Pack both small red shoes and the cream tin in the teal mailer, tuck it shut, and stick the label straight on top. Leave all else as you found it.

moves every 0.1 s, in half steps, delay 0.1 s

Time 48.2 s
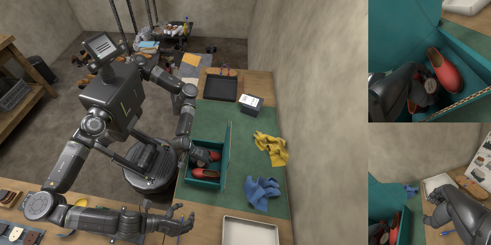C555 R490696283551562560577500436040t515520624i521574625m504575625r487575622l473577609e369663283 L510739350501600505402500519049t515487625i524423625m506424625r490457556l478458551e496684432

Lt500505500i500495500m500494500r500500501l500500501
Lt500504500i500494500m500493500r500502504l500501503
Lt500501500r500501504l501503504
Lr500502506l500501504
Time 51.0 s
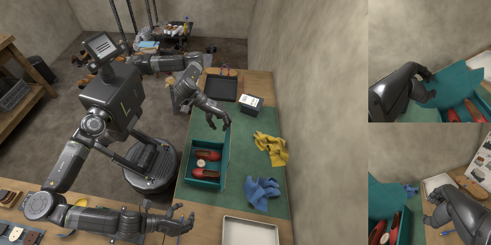C555 R490696283551562560577500436040t515520624i521574625m504575625r487575622l473577609e369663283 L532656355523594473406528519024t515473624i524434625m506434625r490460566l478461560e505644449

L551478494491500494500
L526488498495500496500e499494498
L508494501498500497500
hold
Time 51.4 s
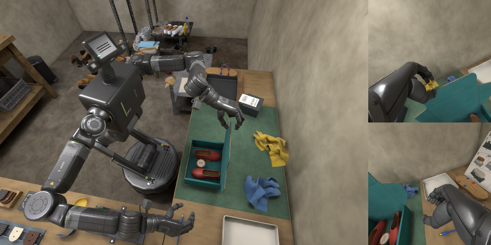C555 R490696283551562560577500436040t515520624i521574625m504575625r487575622l473577609e369662283 L540653354525592469407532518024t515473624i524434625m506433625r490460566l478461560e505643450

hold
hold
L498512501
L500528503
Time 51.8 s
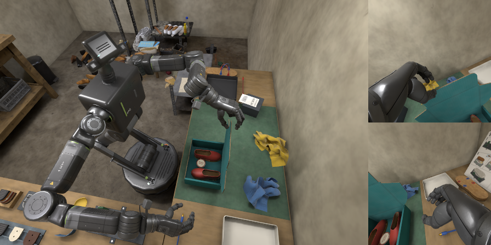C555 R490696283551562560577500436040t515520624i521574625m504575625r487575622l473577609e369662283 L540654354525592469407532518024t515473624i524434625m506433625r490460566l478461560e505644450

L500540503
L500542503498500501500t500498500i500503500m500502500
L500538503t500495500i500505500m500505500
L498528504
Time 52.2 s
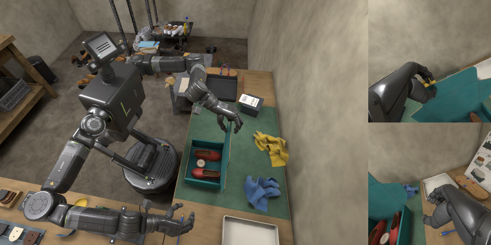C555 R490696283551562560577500436040t515520624i521574625m504575625r487575622l473577609e369662283 L540663354525592468407531518020t515471624i524437625m506436625r490460566l478461560e507649451

Lt500499500i500501500m500501500
Lt501494498i499504499m500503499r500500499l501500499
L500496503t500499500i500501500m500501500r499500500l501500500
L500498503t500497500i500505500m500504500
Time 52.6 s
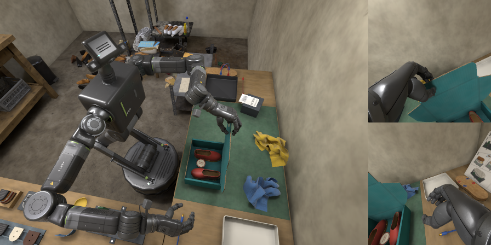C555 R490696283551562560577500436040t515520624i521574625m504575625r487575622l473577609e369662283 L540664354525592468407531518011t516466623i523440625m506439625r490460566l479461559e507650451

L500500503m500504500
Lt500497500i500505500m500504500
Lt500497500i500505500m500504500
Li500505500m500504500
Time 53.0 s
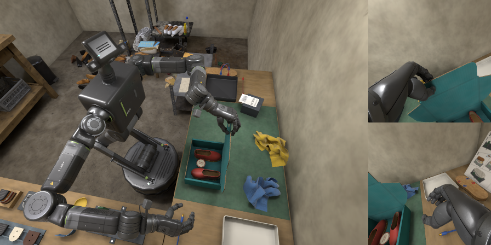C555 R490696283551562560577500436040t515520624i521574625m504575625r487575622l473577609e369662283 L540665354525592468407531518004t515464624i524445626m506444625r490460566l479461560e507650451

Lt500497501i500504500m500504501
Lt500502500i500500499m500504500
Lt500493498i498505498m500502498r500500499l500500499
Lt501485494i497509496m499505496r501500497l500500497
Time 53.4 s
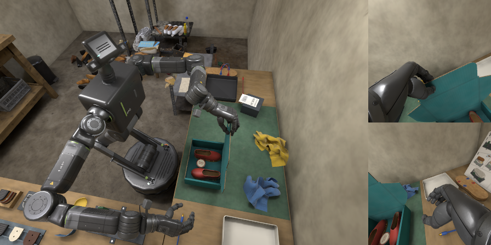C555 R490696283551562560577500436040t515520624i521574625m504575625r487575622l473577609e369662283 L540665354525592468407531518001t515464624i524447625m506448625r490460566l479461560e507650451

Lt502478491i497512496m499507495l501500497
Lr500500497
L498498504i497512495m500508496r500500497l501499497
Lr500500497
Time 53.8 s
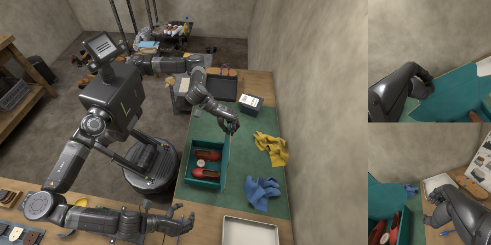C555 R490696283551562560577500436040t515520624i521574625m504575625r487575622l473577609e369662283 L540665354525592468407531518000t515461623i523448626m506448624r490460562l479461556e507650451

Lr500500497l500500498
Lr500500497l500500498
L500498503
hold
R501496504t500502500i500498500m500498500r500497500l500497500 Lr500499498l500499498
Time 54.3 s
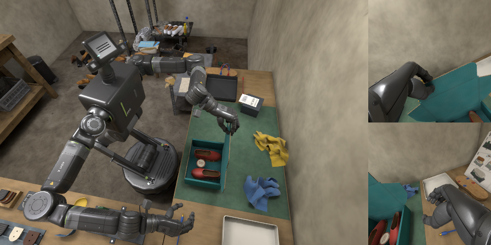C555 R490696283551562560577500436040t515520624i521574625m504575625r487575622l473577609e369662283 L540665354525592468407531518000t515461623i523448626m507448624r491460558l479460553e507650451

R516494508503496498500t500504500i500496500m500495500r500495500l500495500 L495498504500500497500
R536492511505492496500i500496500r500495500l500495500 L494498505501500494500
R562488516509488496500t500503500i500496500m500495500r500495500l500495500 L488500507499500488500r499499499l500499499
R583484520512484493500t500503500i500496500m500495500r500495500l500495500 L480502507498500484500
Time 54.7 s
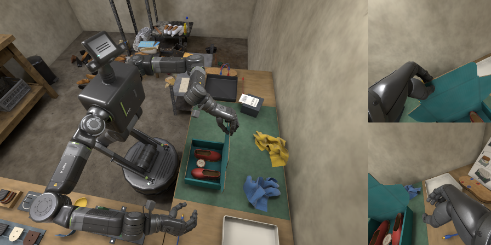C555 R497695285549559565580501439031t515523624i521570625m504569625r487569622l473571609e376668283 L539665354528591468408535518000t515461623i523448626m507448624r490459557l478459551e507651452

R595482523516480491500i500496500 L474504509496500478500e503504510
R598482523514480489500t500503500i500497500 L472508509496500475500t501481492m499507497r500498500e503506510
R595482523513480490500t500503500i500498500 L469514509495500471500e502510506
R587484522513482490500t500501500 L470520510493500468500e502516506
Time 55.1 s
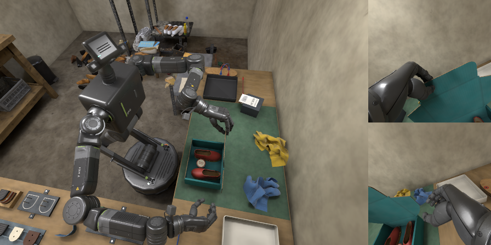C555 R516692289542548577588501452024t515526624i521566625m504566625r487566621l473568609e400679284 L534665355544583465416551517000t516460623i523447626m506448625r490457556l478458551e507652454

R569488518510486493500t500506498i500496499m500498499 L470528510492500463500e501520502
R548492514506492495500t499500500i501500500m501500500 L473534508494500462500
R525492506503496498500t500505500i500498500m500499500 L476540508494500459500t500484494i498515494m499509495r500500499
Rt501510498i500496499m500498499 L479546506494500459500
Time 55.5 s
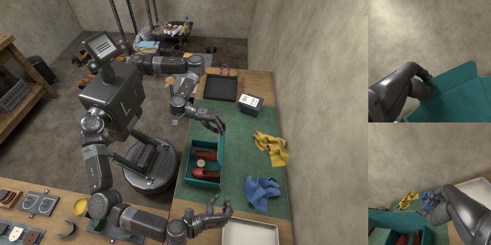C555 R527690292537542583591500459020t515529624i521564625m504565625r487566621l473568609e415682289 L529668357565565460434574513000t517457622i524445626m506446625r490457556l478458551e508656454

Rt500499501i500501501m500501501 L485550504495500461500t501484493i497515494e499534488
Ri500503501m500501501 L490552503494500462500e497532482
L494548502494500462500e495532481
L496544501495500464500i495513495
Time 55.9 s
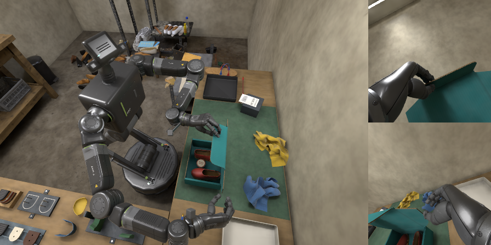C555 R527690292537542583591500459021t515529624i521565626m504565626r487566621l473568609e415682289 L526675357580542458457590508000t517459623i526447626m506446625r490457556l478458551e507662452

L497538502495500466500e492542483
L497532502494500472500t502481492i496511496e492550493
L500528503497500480500e493548498
L501522502500500487500t501485494i497508497m500508496e494536499
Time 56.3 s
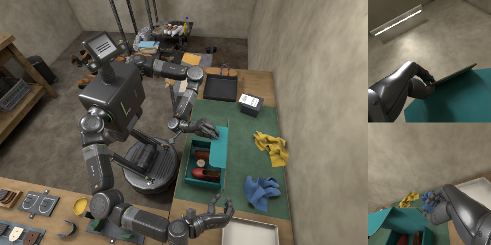C555 R527690292537542583591500459022t515529624i521565626m504565626r487566621l473568609e414682289 L526680357587522456477597504000t516460623i525447626m506445626r490457556l478458551e506670450

L504510502503500500500t500495498i499503499m500503499
L504496502502500513500t500501500i501500500m500501500
L503484500504498525500i500499500m499500500
L501474502507498532500t500501500i500498500m500499500
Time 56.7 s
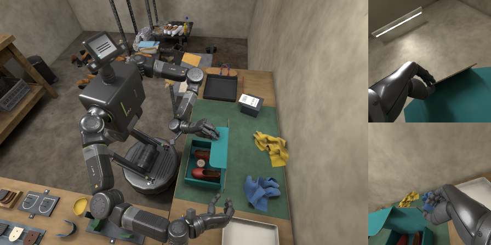C555 R527690292537542583591500459022t515529624i521565626m504565626r487566621l473568609e414682289 L526680357586528457471596505003t516462624i525445627m506443626r490457556l478458551e506671451

L501466502508500537500t500502499i500498499m500498499
L504462502508500537500t500506500i500493499m500495499r500501501l500501501e506468508
L503462500508500537500t500510501i500489499m500490499r500501502l501503503e504466502
L498460501508500537500i500488498m500490499r500502506l500501504e504468502
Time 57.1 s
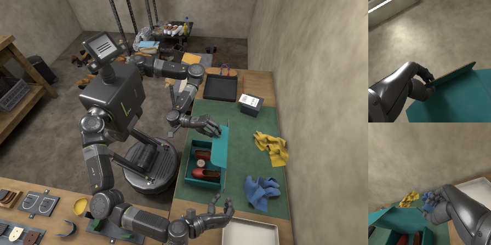C555 R527690292537542583591500459022t515529624i521565626m504565626r487566621l473568609e414682289 L527674357576551459448585511015t516467624i525437626m506437625r490458557l478460552e507666453

L479448509505502534500t499505501i499493499m500494500r500501504l500501503e502468499
L462440519501502527500t499501500i499500500m500501500l500500505e500468497
L465454539492502526500i499503501r500502503e504486522
L482480562483504528500m500503500r500502503l501500504e507512555
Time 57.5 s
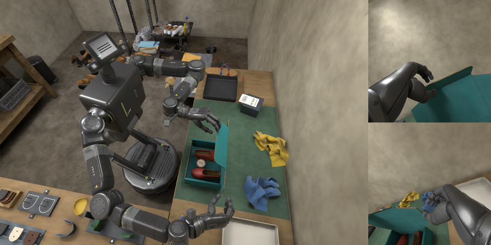C555 R527690292537542583591500459022t515529624i521565626m504565626r487566621l473568609e414682289 L521664360562567459431572512024t515472624i524433625m506433625r490460562l478461557e508660455

L500502576476504528500i500502500r500501503e506530581
L509510578473504528500e502538592
L514516572475504527500r500499501e496540594
L518520564475506527500r500499501e489540594
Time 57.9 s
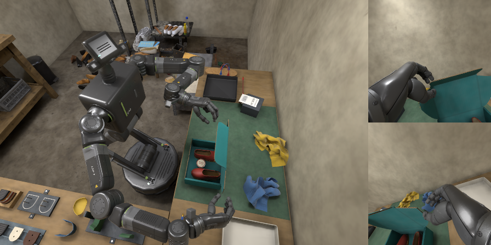C555 R527690292537542583591500459022t515529624i521565626m504565626r487566621l473568609e414682289 L521666375547569445418558503022t515472624i524434625m506435625r490461565l479461559e508667473

L525524556475506527500r500499501e483540593
L532530551473506528500e475538589
L539534548475504529500r500500501
L545538543475504529500
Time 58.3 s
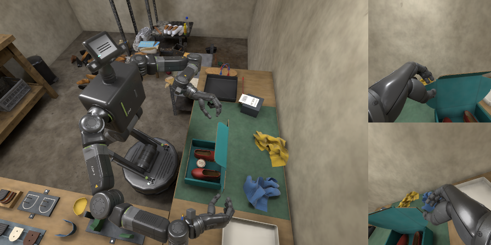C555 R527690292537542583591500459022t515529624i521565626m504565626r487566621l473568609e414682289 L527672384531566431409540497022t515472624i524434625m506435625r490460566l479461559e504675491

L549542538475504527500
L551544534475506527500
L551544534475506527500
L551544534473504528500
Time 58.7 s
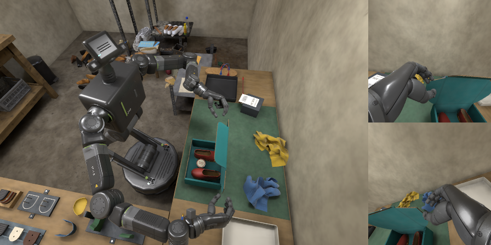C555 R527690292537542583591500459022t515529624i521565626m504565626r487566621l473568609e414682289 L537681391516557419402521496022t515472624i524434625m506435625r490460566l479461559e497681504

L550542532475504527500e475510539
L546538531477504525500e480504530
L535530523482504519500e486502521
L522520516487502512500
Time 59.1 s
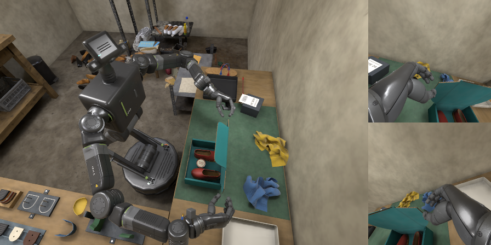C555 R527690292537542583591500459022t515529624i521565626m504565626r487566621l473568609e414682289 L546689396504545411400503496022t515472624i524434625m506435625r490460566l479461559e492682511

L512510509
L502502503
hold
hold
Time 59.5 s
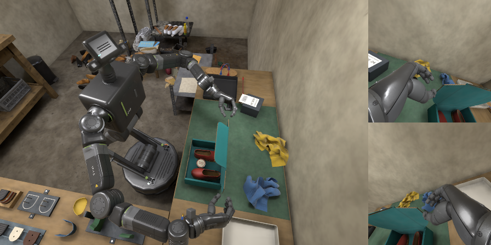C555 R527690292537542583591500459022t515529624i521565626m504565626r487566621l473568609e414682289 L548690397503543410400500497022t515472624i524434625m506435625r490460566l479461559e492683512

hold
hold
L497498500
hold
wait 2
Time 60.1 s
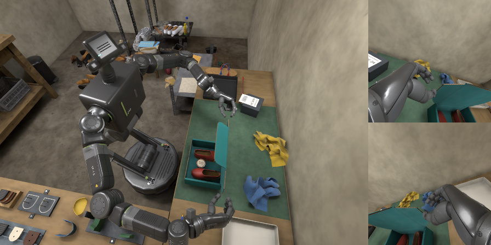C555 R527690292537542583591500459022t515529624i521565626m504565626r487566621l473568609e414682289 L548690397503543410400500497022t515472624i524434625m506435625r490460566l479461559e492683511

R502496519 L496496485
R505496536 L493496468
R509498551 L490496450
R510498553t500503500i500496500m500497500r500497500l500497500 L487498447t500498500i500502500m500502500
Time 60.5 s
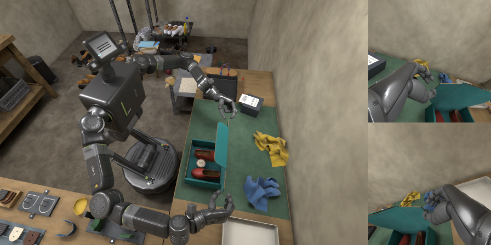C555 R528690298537542583591500459022t515529624i521565626m504565626r487566621l473568609e414682289 L547690391503543410400500497022t515472624i524434625m506435625r490460566l479461559e494685506

R508496550t500504499i500497499m500499499r500496500l500496500 L488498451t500496500i500504500m500504500
R503498538t501508498i500495499m500498499r500493500l500493500 L491498464i500504500m500504500
R501496522t500504500i500495500m500495500r500496500l500496500 L494498482t500496500i500504500m500504500
R500498510m500496501r500495500l500495500 L495498494t500497500i500504500m500504500
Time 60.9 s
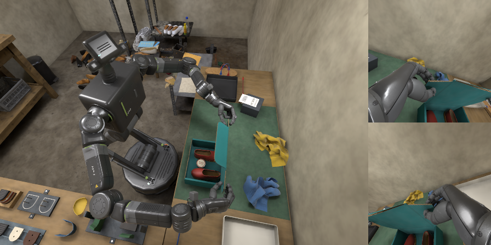C555 R530690306537542583591500459011t516535623i521560625m504562625r487559622l472561609e413683289 L545690383503543410400500497013t515468624i524439625m506439625r490460566l479461559e497688499

R499496506t499501501i500496500m500496500r500495500l500495500 Lt500497500i500505500m500504500
Rt500503500i500495500m500495500r500495500l500495500 L498498501t500497500i500505500m500504500
Rt500504500i500495500m500495500r500497500l500495500 Lt500497500i500505500m500504500
Ri500495500m500495500r500501500l500496500 Lt500496500i500505500m500504500
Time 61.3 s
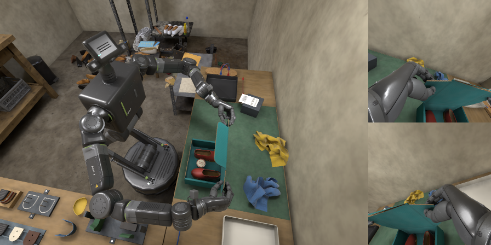C555 R530690306537542583591500459004t515536624i521555626m504556626r487556622l472556609e413683289 L545690382503543410400500497004t515464624i524445625m506444625r490460566l479461559e497688499

Rt500499500i500496500m500495500 Lt500496500i500505500m500505500
Rt500505498i500498499m500499499r500498499l500497500 L498498501t500496500m500499500
Rt501511496i499496497m500499498 Lt500497499i499502499m500502499
R497498502500504500500t502515495i499495497m500498498e494492495 L494498499498496501500t501491497i498503498m500504498r500499498l500500498
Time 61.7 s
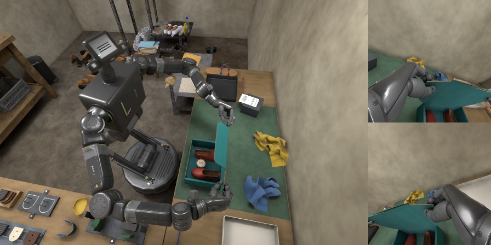C555 R530690306537542583591500459000t515537624i521551625m504554625r487556622l472552609e413683289 L545690382503543410400500497001t515462625i524448626m506445626r490460566l479461559e497688499

R495498504500512500500r501498499l501499500 L492498499498490501500t501487495i498506497m499508496r500500497e501508492
R489498506500522500500t501513496l501498499 L487500500498480501500i498507497l501500497
R485500506500532503500i500494498 L482500499500470500500t502487495i498508497m499508496r500500497
R483500508501536502500 L480500500500464500500r500500497l501499498
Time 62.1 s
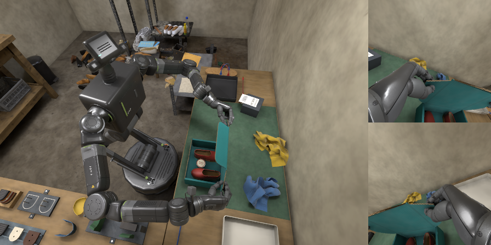C555 R529690306548543576584500447000t515538624i521551625m504554625r488556622l472552609e407679286 L543690382515542411401500483000t515460624i523448625m506446625r491460563l479461556e497692495

R484500509500534500500e465476487 L482500499500466500500t502488496l500500498
R486500511503530500500i499495498e474496495 L485500496500468500500r499500497l500500498
R485502514501532502500e481518502 L482500496500468500500
R486502515501534502500e489538508 L481500495500466500500r500499497l500499498
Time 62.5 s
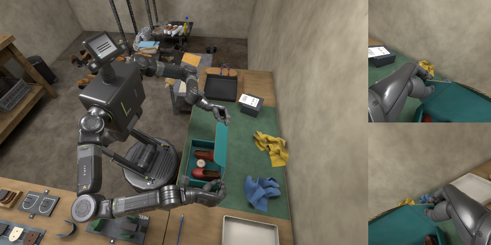C555 R526690307564543564571500429000t515538624i520551625m504554625r488557622l471553609e400677284 L541690382535542417408500461000t514460624i523448625m506445626r490460559l479460554e497697486

R485502516503538500500 L477500493500464500500
R486502518503540500500 L474500489500462500500e504514422
R487502520503540500500 L475500487498462501500m500510495r499499498l500499498e503510418
R487502520503538500500i500495498l503498499 L476500485498464501500
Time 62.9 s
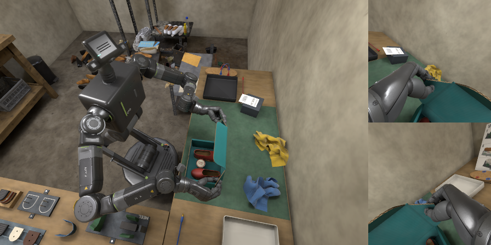C555 R523690310579543544549499413000t515539624i520552625m504554625r488557622l471552609e400686287 L538690382556542429422500438000t514459624i523448625m506445626r490459557l479459552e497700472

R487502522503532500500 L478502484501470502500
R487502522501526502500 L478502484501476502500t502489496r500498499e488512434
R488500524501516502500 L477500483500486500500e484516446
R490500523 L478500484500494500500e484518462
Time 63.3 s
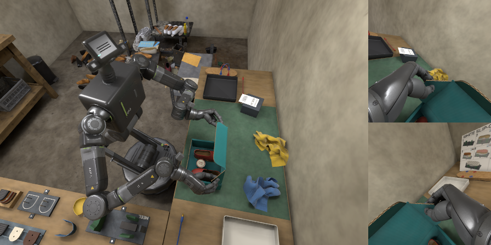C555 R521690313586542530533499406000t515540624i521553625m504555625r488556622l472551609e404691289 L534690379568542440434499425000t515460624i523447625m507446625r490457556l478458551e495703459

R490500523503500500500t501510496i500493497m501496498l502500500 L481500485500502500500e489512478
R491500522500494500500t500509497l500501500 L484498485500508500500t502490496i499507497m499507496
R493500523500490500500t500504499i500496499m500498499r500499500 L485498486500510500500t501495499i499503499m500503499
R494498525501488502500t500499500i499500500m499501500r500502501 L486498485500512500500t499500500i499500500m500499501
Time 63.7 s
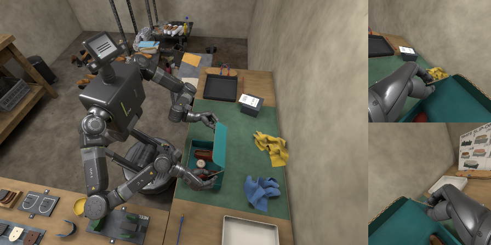C555 R519690316585542532535499406000t516540624i522554626m504554625r488554621l473551609e403692289 L531691377566542438432499427000t516461624i524447626m506447624r490457556l478458551e494705457

R495498524501488502500t499499500i499500500m499502501r500503501l500501500 L485498484500514500500t499500500i499499500m500498501
R497498522500486500500t499501499i499498499m500500501r500501500l500499500 L488498484500516500500t499498499i500502499m500499500
R497500522500486500500t500501500i500497499m501500500r500501500l500501500 L488498484500516500500t500499499i500503499m500500499
R497500522501484502500t500501499m500500499r500501500 L488498481500516500500m500501499
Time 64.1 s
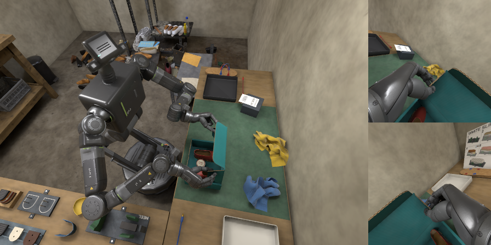C555 R518690320582542539543499410007t515537624i521561627m504558627r488556622l473551609e401691289 L528691374561542432426499433007t515464625i524440627m507443626r490457556l478458551e493705458

R501500524501482502500t500495500i500502499m500506499r500507500l499507500 L490498480500518500500t499504499i499499498m500496498r500501501l500501501
R504500525501480502500t499495499i500502498m500503498r500506500l499510501 L493498478500522500500t499503499i499498498m500496498r500501502
R507500525501478502500t499495499i500498496m500504498r500505500 L497498480500524500500t499504499i499500497m499495498r500502506l501502505
R509498521498478501500t499498499i500493496m500500499r500501500l500506500 L499498483500524500500t499503499i499506496m499497500r500501505l500500504e509492521
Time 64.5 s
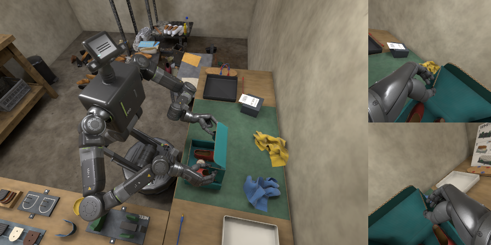C555 R518690324577542549554500416022t516530624i521571627m504562625r488562622l472561609e400689288 L527690370552542426418499442022t515471624i524430627m507438624r490458558l478460553e494705460

R506498518498478501500t499493499i500494496m500505500r500506500l500508500 L498498484502524499500t499507499i499503496m500494501r500501503l500501503
R504498515500478500500t499495500i500495497m500504501 L496498488502524499500t499505500i499504497m500496501r500500502l500500502
R500498510501478502500t500492501i500505499m500509501r500510500l500510500 L495498494500522500500t500508501i500495499m500492501r500500502
R498496507500478500500t500497501m500505500r500505500l501506500 L494498499500522500500t501503501i500495500m500495500r500500502l501500502
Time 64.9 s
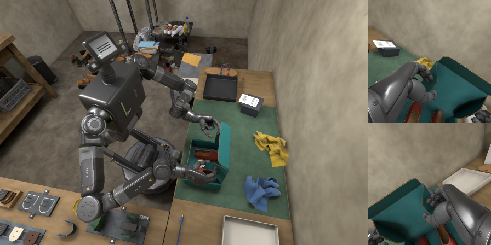C555 R519690327568542560566500425029t515523624i521567623m504568625r488569622l472570609e399686287 L526690367540542419411500455030t514477624i523432623m506432625r490459563l478460557e495704465

R493498498499476498500t500493501i500511501m500509500r500508500l501509500 L497498510500524497500t501507500i500490500m500491500r500500502
R489500486495474496500t500494500i500512501m500508500r500507500l500508500 L500500523501526494500t500506500i500490501m500492500r500500502l500500502
R489500478494474495500i500510501e478448484 L501502532502524493500i501491501r500500502l500500502e503486573
R492500473495478494500i499507501e481444485 L503504533502522493500m500498500
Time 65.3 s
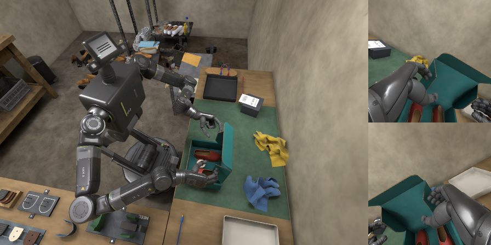C555 R517690325557543570578497438048t515517624i521580624m504578625r488578622l472580609e395678284 L526691370527542414404503471048t515484624i523419624m506422625r490459565l478461559e495703476

R493502470495480494500e487458490 L504502532502520493500i501498501r500501501
R493502470495482494500i500501501e491476494 L504502532502520493500i500500501
R494502469492484493500i500498501 L507502532503518490500i500501501
R497500470494484492500i501497501 L510502533502518489500i500502501
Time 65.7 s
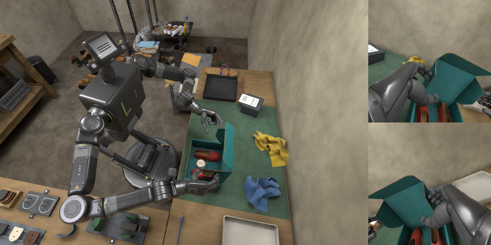C555 R515691318551543575585491448050t515516624i520583625m504578625r488579622l472581609e393673282 L527691376518543411402509485050t515485624i524417625m506422625r490460566l478461560e495699489

R497502472493480490500i501497500 L508502534502520489500i500503500
R499500468492476489500i501497500 L512500536503522488500i500503500
R504500462485472486500i500497500 L520502540508526484500i500503500
R511500459482470486500 L530502540511530482500
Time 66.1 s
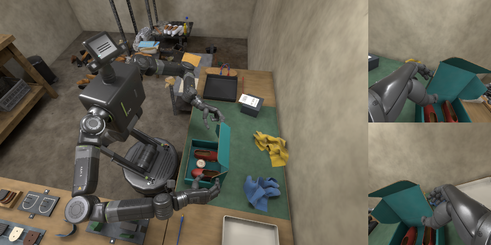C555 R515692311541545579591482463048t515516624i521579625m504578625r488579622l472581609e396681285 L529692383508544411402518501049t515485624i524421625m506422625r490460566l478461560e492694502

R519500463482468486500 L537502532511532482500
R527500469483470488500 L540500523509530483500
R535500476480472487500 L542500513512528483500
R536498485482476489500 L541498504512524483500e524422502
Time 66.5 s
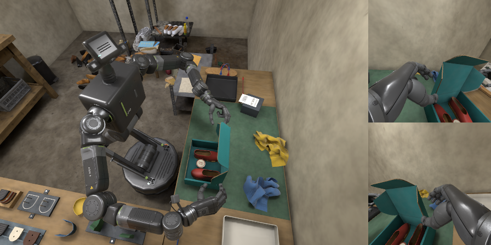C555 R520693304528552581594470486048t515516624i521578626m504578625r488579622l472581609e410686289 L537694388495552414407529523048t515485624i524422625m506422625r490460566l478461560e493682510

R534498492483480491500 L537496499511520484500e526426491
R526498498487484492500 L529496498508514487500
R517498502492490493500 L515496496506510491500
R510496503496496495500 L505496496
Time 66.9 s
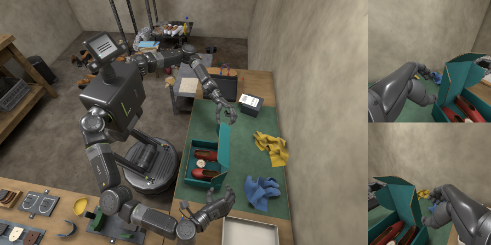C555 R526693302522557579593464500048t515516624i521578626m504578625r488579622l472581609e423684293 L543694387490557419414536536048t515485624i524422625m506422625r490460566l478461560e498670508

L500496497500502497500
hold
L498498501
hold
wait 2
